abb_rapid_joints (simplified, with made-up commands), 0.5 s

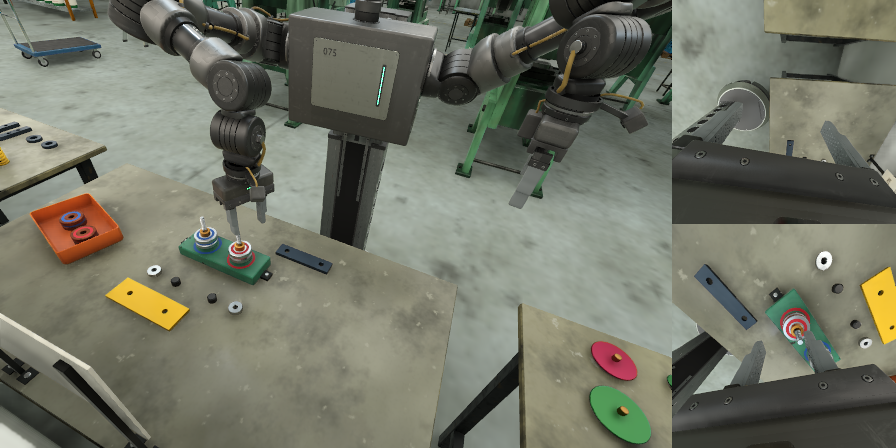R joints 109 13 -115 101 -67 15 -63, 512 -106 139, 0 0 -100, 86 -50 0, 55. L joints 152 45 -138 113 -77 37 -142, 440 389 339, 0 0 -100, 96 -28 0, 110. Torso joints 707. Base. Camera 981 189 612, -74 -16 -65, -29 95 10
T_ROB_R: MoveAbsJ [109.0,12.6,-114.6,100.7,-66.7,14.6,-62.7], v10, fine, tool0;
T_ROB_R: g_MoveTo 54.6;
T_ROB_L: MoveAbsJ [151.9,44.6,-138.1,112.6,-76.8,37.2,-142.0], v10, fine, tool0;
T_ROB_L: g_MoveTo 110.0;
Set_torso [707.4];
Set_base [0.0,0.0,0.0];

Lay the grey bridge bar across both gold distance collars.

T_ROB_R: MoveAbsJ [103.2,0.3,-114.4,101.2,-63.5,8.5,-69.4], v300, fine, tool0;
